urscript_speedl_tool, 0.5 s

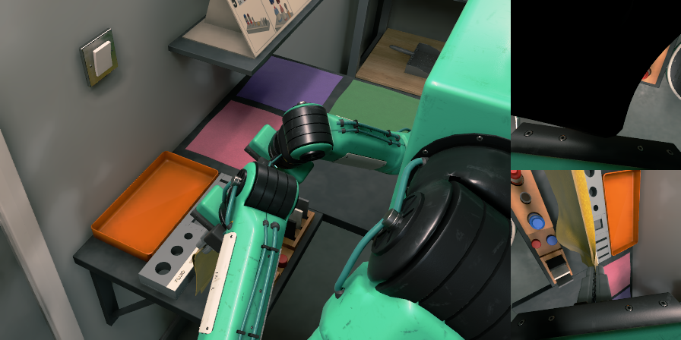R 22 713 730, -34 85 40, -77 -50 40, 3. L -67 709 559, -44 86 25, 76 50 -41, 2. Base. Camera 947, 1 69 72, 100 -2 0

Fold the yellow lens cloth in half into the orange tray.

speedl(in_tool([0.001, 0.000, 0.000, 0.00, 0.00, 0.00]), a=5) # right
rq_move(245) # right
speedl(in_tool([-0.002, 0.000, 0.000, 0.00, 0.00, 0.00]), a=5) # left
rq_move(255) # left
set_base([0.000, 0.000, 0.000])
